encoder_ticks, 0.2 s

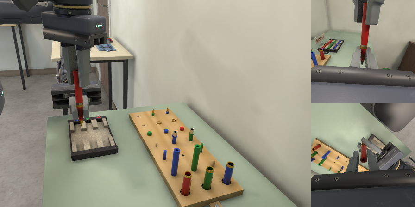R joints -42 16 -37 117 -13 53 152, 372 -197 210, 0 0 -100, -67 74 0, 19. L joints 15 85 39 106 86 30 -5, 370 -199 137, 0 -100 0, -100 0 0, 10. Torso joints 542. Base. Camera 347 -657 374, 35 83 -43, 93 -36 6
1575,2228,1628,3382,1894,2647,3779,19,2219,3014,2491,3258,3025,2392,1986,10,542,0,0,2048

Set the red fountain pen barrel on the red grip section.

1618,2218,1680,3384,1874,2651,3531,19,2219,3014,2491,3257,3025,2392,1987,0,542,0,0,2048
